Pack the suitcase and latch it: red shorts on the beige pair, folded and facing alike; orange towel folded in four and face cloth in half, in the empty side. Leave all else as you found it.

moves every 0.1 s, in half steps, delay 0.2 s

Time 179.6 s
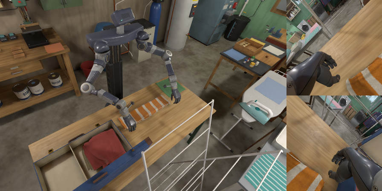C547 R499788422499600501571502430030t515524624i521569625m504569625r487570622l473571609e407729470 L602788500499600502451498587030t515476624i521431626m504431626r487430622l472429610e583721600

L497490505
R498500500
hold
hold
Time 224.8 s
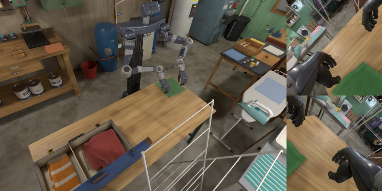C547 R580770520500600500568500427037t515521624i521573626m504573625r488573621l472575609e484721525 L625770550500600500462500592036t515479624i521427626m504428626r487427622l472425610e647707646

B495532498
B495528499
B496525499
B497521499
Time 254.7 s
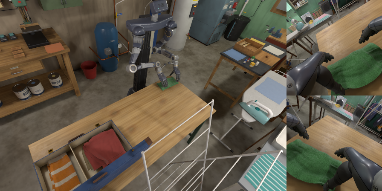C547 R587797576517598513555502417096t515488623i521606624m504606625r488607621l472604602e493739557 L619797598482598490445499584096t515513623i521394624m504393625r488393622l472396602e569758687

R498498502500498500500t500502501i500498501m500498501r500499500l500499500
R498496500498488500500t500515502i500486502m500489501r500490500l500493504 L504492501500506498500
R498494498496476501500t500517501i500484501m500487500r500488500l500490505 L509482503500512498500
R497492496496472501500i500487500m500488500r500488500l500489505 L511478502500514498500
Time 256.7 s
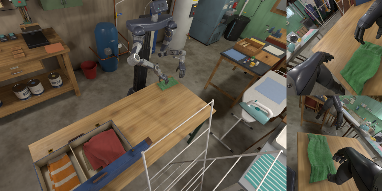C547 R583791573505600508600496492049t515515624i521579625m504579625r487580622l472582609e497699538 L630779598491600497484501599096t515513623i521394624m504393625r488393622l472396602e586764676

R496492499496472501500 L511480504501514496500
R496492499496472501500 L511480504499514496500
R496492501496472501500 L511480502499512496500
R496492499496470501500 L510480500501512496500
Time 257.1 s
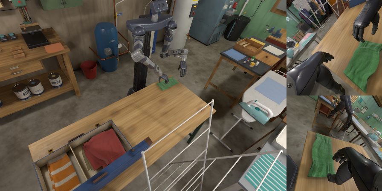C547 R583789572503600506599497512049t515515624i521579625m504579625r487580622l472582609e505687537 L633775599494600499493501600096t515513623i521394624m504393625r488393622l472396602e592765672

R496494499496470501500 L511480502501514496500
R496494499496472501500 L511478502500514498500
R496492499496472501500 L511478502500514498500
R496492499496470501500e528474509 L511480502501512496500
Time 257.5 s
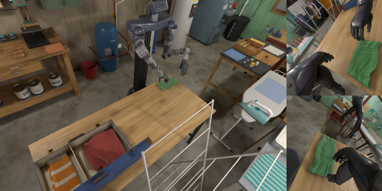C547 R582788572501600504594498534049t515515624i521579625m504579625r487580622l472582609e514677539 L635771599497600499503501600096t515513623i521394624m504393625r488393622l472396602e598765669

R496492499496472501500e515486506 L511482502501512496500
R496496501496484501500e511494504 L504488501
L500494502
hold
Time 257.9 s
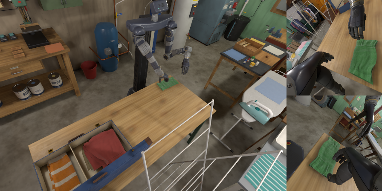C547 R581786571500600500584500554049t515515624i521579625m504579625r487580622l472582609e519672540 L638766599500600500513500599096t515513623i521394624m504393625r488393622l472396602e604764665

hold
hold
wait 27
R501514506t500501500r500498500l500498500
R504528511t500506500i500497500m500499500
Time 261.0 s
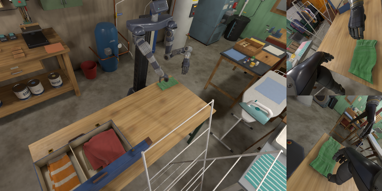C547 R581786571500600500584500555049t515515624i521579625m504579625r487580622l472582609e520671541 L638766599500600500513500599096t515513623i521394624m504393625r488393622l472396602e604764665

R507534515t500501500i500499500
R506534513500502500500t500504500i500498500
R506534513t500498500i500500501
R507532515
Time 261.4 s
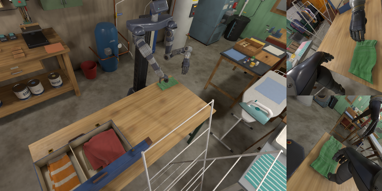C547 R582790572500600500584500555046t515517624i521578625m504579625r487579622l472581609e522677540 L638766599500600500513500599096t515513623i521394624m504393625r488393622l472396602e604764665

R507532515
R506532511500502500500i500500499
R503528508i500500499
R501520504
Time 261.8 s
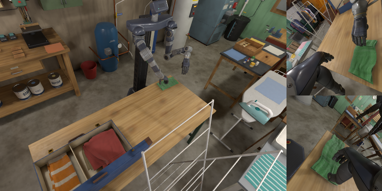C547 R584799576500600500584500554046t515516624i521578626m504578625r487578622l472580609e524685539 L638766599500600500513500599096t515513623i521394624m504393625r488393622l472396602e604764665

R498518502
R498518502
R498518500
R498516500
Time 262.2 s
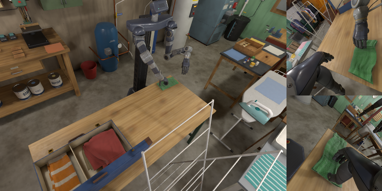C547 R584804577500600501585500553047t515516624i521577625m504578625r487578622l472580609e524690539 L638766599500600500513500599096t515513623i521394624m504393625r488393622l472396602e604764665

R498510500
Rm499500501
Rt500500501
Ri500501501
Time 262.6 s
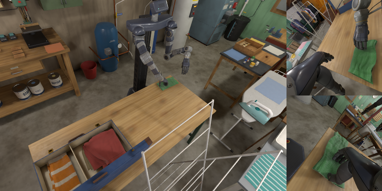C547 R585807577500600501584500554047t515516624i521577625m504578624r487578622l472580609e524693539 L638766599500600500513500599096t515513623i521394624m504393625r488393622l472396602e604764665

hold
Rt500505500i500496500m500495500r500495500l500496500
Ri500495500
Rt500505500i500494500r500495500l500496500
Rt500505500i500495500m500495500r500495500l500495500
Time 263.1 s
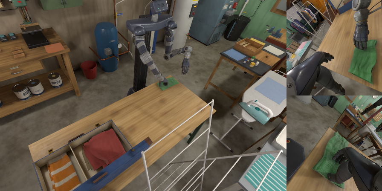C547 R585807577500600500584500554045t515516625i521576625m504576625r487576622l472578609e524693539 L638766599500600500513500599096t515513623i521394624m504393625r488393622l472396602e604764665

Rt500505500i500494500m500495500r500495500
Rt500506500i500494500r500495500l500495500
Rt500506500i500494500m500496501r500495500l500495500
Rt500507499i500494499m500496500r500495500l500495500
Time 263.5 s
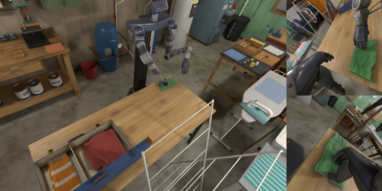C547 R585807577500600500584500554037t515519625i521571626m504571625r487570622l472573609e524693539 L638766599500600500513500599096t515513623i521394624m504393625r488393622l472396602e604764665

Rt500507499i500493499m500495500r500495500l500495500
Rt500507500i500494500m500495500r500495500l500494500
Ri500495500m500495500r500495500l500494500
Rt501506500i500495500m500495500r500495500l501494500
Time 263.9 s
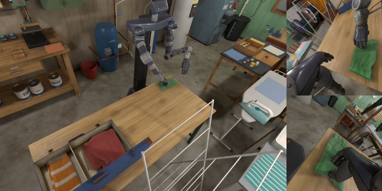C547 R585807577500600500584500554027t514523624i521565625m504566625r487564622l472567609e524693539 L638766599500600500513500599096t515513623i521394624m504393625r488393622l472396602e604764665

Rt501508499i500493499m500495500r500494500l501494500
Rt501508499m500495500r500494500l500494500
Rt500507500i500494500m500495500r500494500l500494500
Rt500501500i500495500m500495500r500494500l500494500
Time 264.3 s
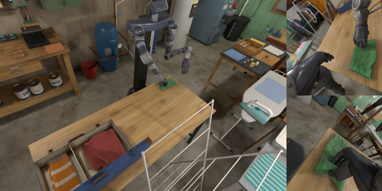C547 R585807577500600500584500554017t515528625i521560626m504560625r487558622l473559609e524693539 L638766599500600500513500599096t515513623i521394624m504393625r488393622l472396602e604764665

Ri500494500m500495500r500494499l500494500
Ri500492499m500494500r500494499l500494500
Ri500492499m500494499r500495499
Rt501508498i500495498m500498499r500498500l501499500
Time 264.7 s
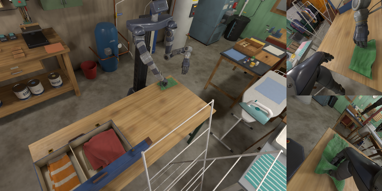C547 R585807577500600500584500554014t515527625i521556626m504557626r487551622l472552610e525693539 L638766599500600500513500599096t515513623i521394624m504393625r488393622l472396602e604764665

Rt502525493i499488495m500494497r501499500
Rt504538485i498481491m501490495r501499500
Rt505544480i498479489m501489495
Rm501489495l500499500
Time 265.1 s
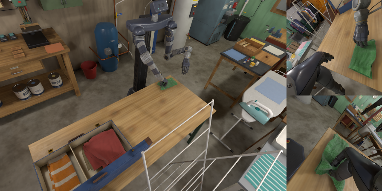C547 R585807577500600500584500554009t515529625i521550626m504554625r487548622l473550610e525693539 L638766599500600500513500599096t515513623i521394624m504393625r488393622l472396602e605764665

Ri497478489
Rt505540480i497477489m500488495
hold
Rt505540480i497476488m501488495
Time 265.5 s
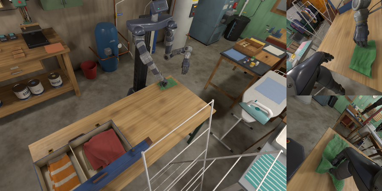C547 R584807576500600500584500554005t515533624i521552626m504554625r488548622l473549610e524693539 L638766599500600500513500599096t515513623i521394624m504393625r488393622l472396602e604764665

Rt505541480i497475488
Rm502489495
hold
Rm501488495
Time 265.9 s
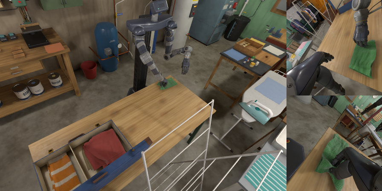C547 R584807576500600500584500554004t516533624i522552626m504552625r488548622l473549610e524693539 L638766599500600500513500599096t515513623i521394624m504393625r488393622l472396602e604764665

hold
hold
Rt504541479
Rm500488494
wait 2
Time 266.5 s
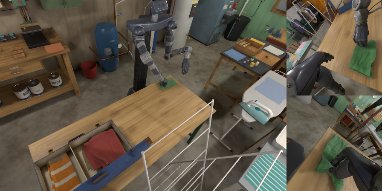C547 R585807576500600500584500554003t517533625i521552626m505552625r488548622l473549610e524693539 L638766599500600500513500599096t515513623i521394624m504393625r488393622l472396602e604764665

hold
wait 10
R501490506
R503472508
R508462509
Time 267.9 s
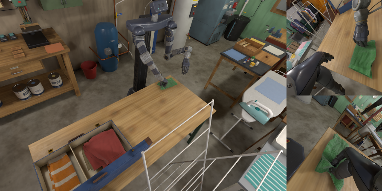C547 R585806576500600500584500554003t517533625i521552626m507552625r488548622l473549610e524693539 L638766599500600500513500599096t515513623i521394624m504393625r488393622l472396602e604764665

R508458509
R505456507
R505458507
R505458507
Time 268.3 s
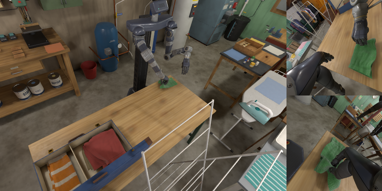C547 R586798578500600500585500553003t517534624i521552626m507552625r488548622l473549610e526686540 L638766599500600500513500599096t515513623i521394624m504393625r488393622l472396602e605764665

R507458507
R507458507
R505462507
R503476506
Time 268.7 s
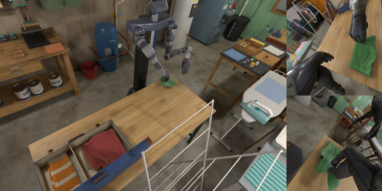C547 R588789579500600500584500554003t517534624i521552626m507552625r488548622l473549610e527677541 L638766599500600500513500599096t515513623i521394624m504393625r488393622l472396602e604764665

R500492502
hold
hold
hold
hold
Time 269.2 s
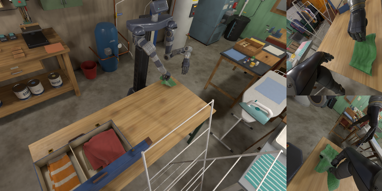C547 R588785580500600500584500553003t517534624i521552626m507552625r488548622l473549610e528671543 L638766599500600500513500599096t515513623i521394624m504393625r488393622l472396602e604764665

R498500500
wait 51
Re489510494
hold
Re485512493
hold
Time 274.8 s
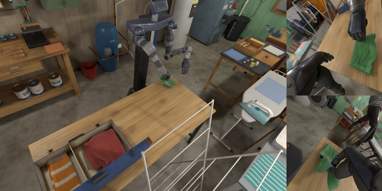C547 R588785579500600500584500554003t517534624i521552626m507552625r488548622l473549610e527672542 L638766599500600500513500599096t515513623i521394624m504393625r488393622l472396602e604764665

Re487512494
hold
Re487514494
Re480516491
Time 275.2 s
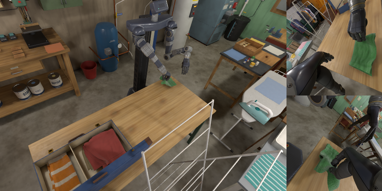C547 R588785579500600500584500554003t517534624i521552626m507552625r488548622l473549610e524674541 L638766599500600500513500599096t515513623i521394624m504393625r488393622l472396602e604764665

hold
Re485516494
Re481522493
Re476522492
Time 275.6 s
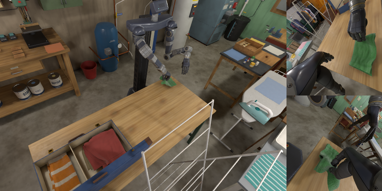C547 R588785579500600500585500553003t517534624i521552626m507552625r488548622l473549610e522677540 L638766599500600500513500599096t515513623i521394624m504393625r488393622l472396602e604764665

Re474526492
R502490498e475520494 L497494494500502500500
R507474493500502500500e479502497 L495482481500504500500
R509462490500504500500e486484500 L493474473500506500500
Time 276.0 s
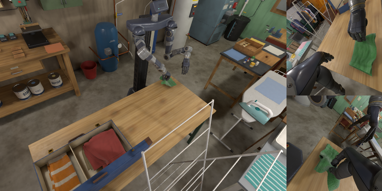C547 R588785579500600500584500554003t517534624i521552626m507552625r488548622l473549610e517682538 L638766599500600500513500599096t515513623i521394624m504393625r488393622l472396602e604764665

R510460490e490478502 L493474473500508500500
R511462492500504500500e494478503 L491474473500508500500
R511462492 L491472473500506500500
R509462490500504500500 L491472473498506500500
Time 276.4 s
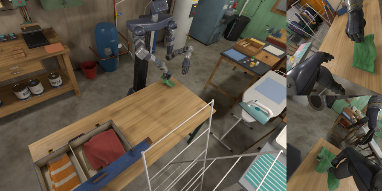C547 R590778577500600500585500552003t517534624i521552626m507552625r488548622l473549610e514679538 L637762593500600500518500598096t515513623i521394624m504393625r488393622l472396602e611763661

R510462490 L493472473498506500500
R510462490500504500500 L493474473500506500500
R510460490 L493474473500506500500
R509462490500502500500 L491474473500506500500
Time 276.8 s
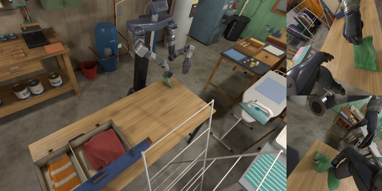C547 R593770575500600501587500550003t517534624i521552626m507552625r488548622l473549610e512674539 L636756587500600500522500597096t515513623i521394624m504393625r488393622l472396602e617761655

R510462490500504498500 L491472473500506500500
R510462490 L491472473498508500500
R510460490500504500500 L493472473498508498500
R507472493 L495480481
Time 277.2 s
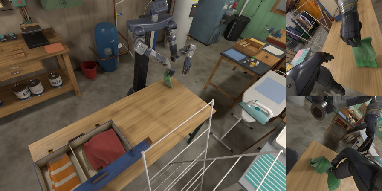C547 R595762572500600500588500548003t517534624i521552626m507552625r488548622l473549610e511669540 L634750581500600501527500596096t515513623i521394624m504393625r488393622l472396602e623757648

R502488498
L498498500
hold
hold
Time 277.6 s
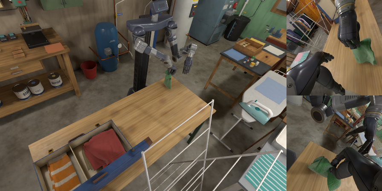C547 R597756570500600500589500546003t517534624i521552626m507552625r488548622l473549610e510666541 L634746576500600500530500595096t515513623i521394624m504393625r488393622l472396602e626754644

hold
hold
hold
hold
